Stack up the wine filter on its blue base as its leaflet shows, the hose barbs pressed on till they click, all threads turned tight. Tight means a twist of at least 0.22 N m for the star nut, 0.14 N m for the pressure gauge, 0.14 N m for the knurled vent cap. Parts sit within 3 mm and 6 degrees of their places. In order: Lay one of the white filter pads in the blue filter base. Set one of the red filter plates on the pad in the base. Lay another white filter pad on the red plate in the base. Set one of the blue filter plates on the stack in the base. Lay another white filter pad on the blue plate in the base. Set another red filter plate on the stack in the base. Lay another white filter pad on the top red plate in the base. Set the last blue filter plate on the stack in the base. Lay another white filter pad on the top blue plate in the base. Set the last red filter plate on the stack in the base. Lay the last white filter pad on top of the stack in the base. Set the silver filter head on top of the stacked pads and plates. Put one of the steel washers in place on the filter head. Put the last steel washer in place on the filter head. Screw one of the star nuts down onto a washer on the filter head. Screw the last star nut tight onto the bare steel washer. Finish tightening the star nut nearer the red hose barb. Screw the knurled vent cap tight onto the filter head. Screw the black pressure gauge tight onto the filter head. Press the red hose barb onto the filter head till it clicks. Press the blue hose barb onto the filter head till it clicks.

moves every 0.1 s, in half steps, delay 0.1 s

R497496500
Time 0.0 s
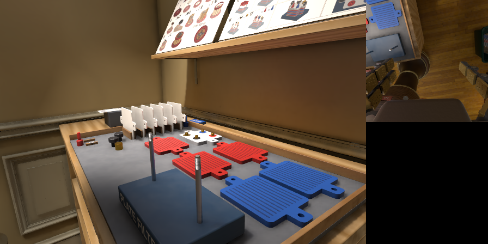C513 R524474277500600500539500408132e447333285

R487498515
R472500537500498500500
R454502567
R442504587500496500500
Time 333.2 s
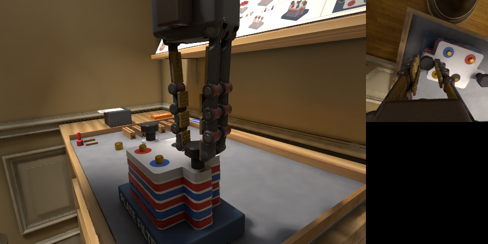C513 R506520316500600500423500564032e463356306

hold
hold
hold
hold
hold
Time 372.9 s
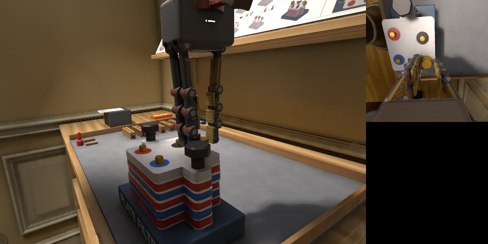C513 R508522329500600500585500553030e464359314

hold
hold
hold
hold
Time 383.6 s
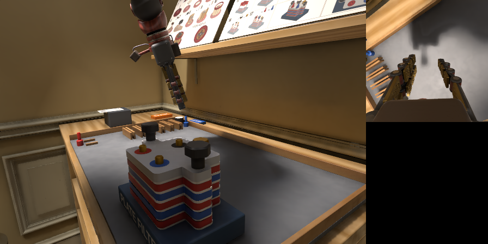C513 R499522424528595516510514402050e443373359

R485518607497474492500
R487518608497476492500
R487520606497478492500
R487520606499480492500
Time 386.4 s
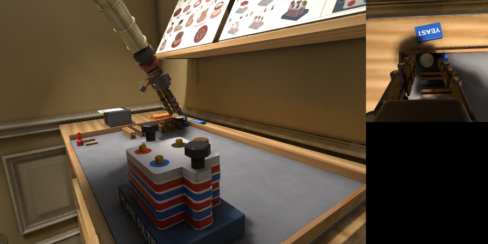C513 R493543495541587526553500415050e433427392

R507526501
R504522498
R501508496
R500498494
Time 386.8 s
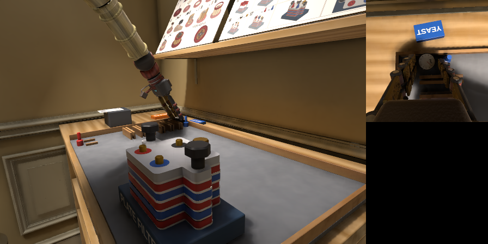C513 R494549496542587526553500415050e433434392

hold
R498496493501500499484
R498496496
hold
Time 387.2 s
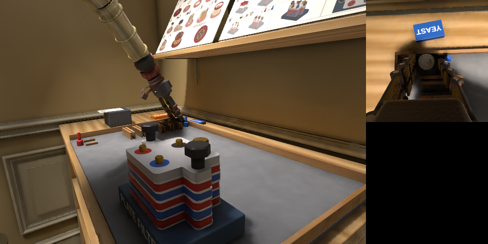C513 R494549496542587526553500415050e433434392

hold
hold
hold
hold
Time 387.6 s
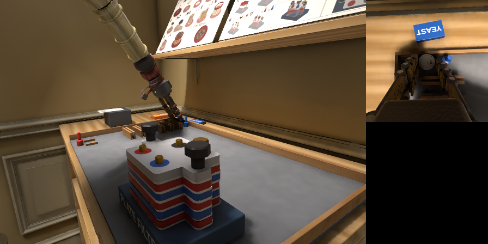C513 R494549496543586527553500415039e433435392

hold
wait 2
R498480493
R498462490
R501434474499494501500
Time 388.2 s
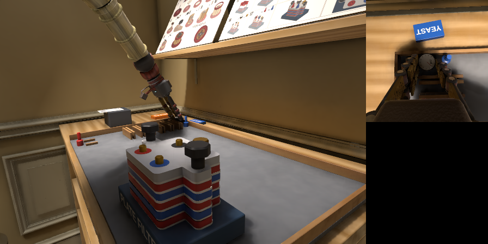C513 R494548496543586527553500415038e433434392

R502420446495490503500
R506420420492486503500
R506428406490486502500
R506442396490486502500
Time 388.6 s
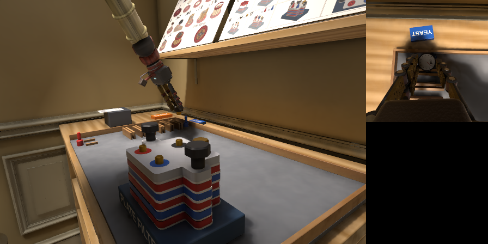C513 R495534485539588527559498420038e435412388

R508450395492486503500
R508458392492484503500
R507460389492484503500
R507464386490482502500
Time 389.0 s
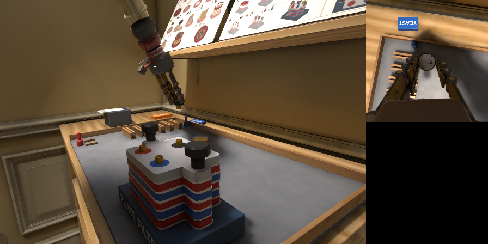C513 R496524464535590527568496427038e437391377

R507466386490480502500
R507470386490480505500
R507470386490478505500
R509474388490476505500
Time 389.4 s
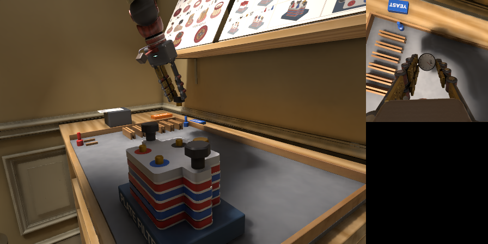C513 R497518439528592527579494439038e442372363

R509476388492476503500
R508480398492476503500
R506482409492478503500
R505486416493478505500
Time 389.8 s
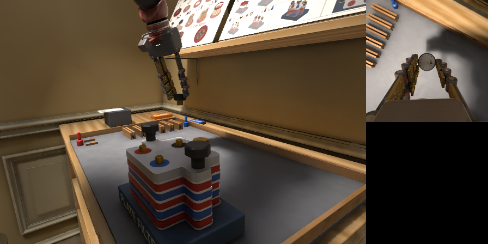C513 R498514420522594526587493452038e446363356

R505486413493476505500
R504486408493474505500
R507484399493468505500
R506486391495464506500
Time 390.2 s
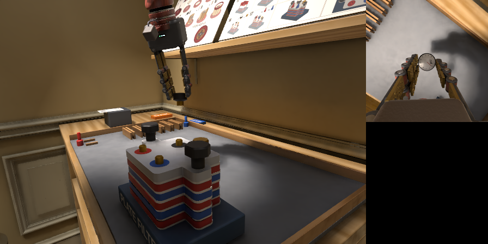C513 R499512403515596525594494468038e449358346

R507488386496458507500
R507490383496456507500
R506492385495452509500
R506492388496448507500
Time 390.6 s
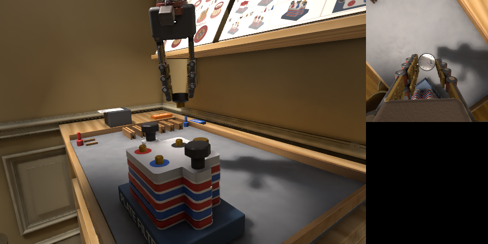C513 R500510377500597526600499501038e452356327

R506494393498446509500
R505496401501444508500
R505500410502444510500
R504502418505444510500
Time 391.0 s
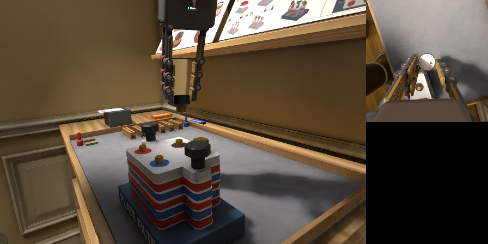C513 R501509359487596524594504534038e455356318

R503502428506446511500
R502502438509446511500
R500506449512446511500
R500508460515446510500
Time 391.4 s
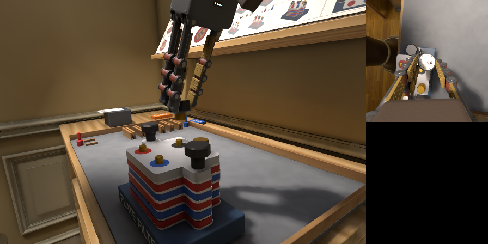C513 R502510345471593522574507567038e462360312

R499508467516448512500
R498508472516452509500
R499510477515462508500
R498512485509474505500
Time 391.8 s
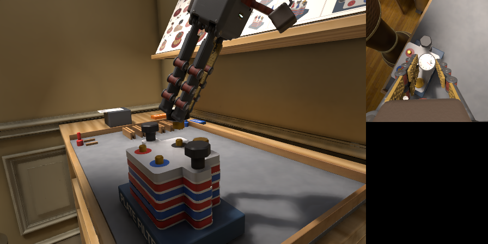C513 R502513339457588520546502589038e470366309

R499510492504486504500
hold
hold
hold
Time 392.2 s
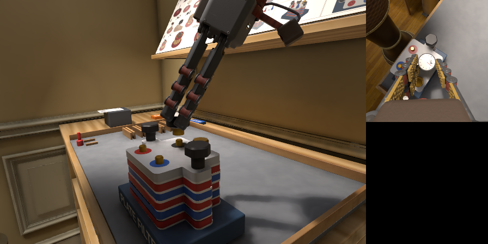C513 R502515338453586519537500593038e474370309

hold
hold
R497498500
hold
R497498500
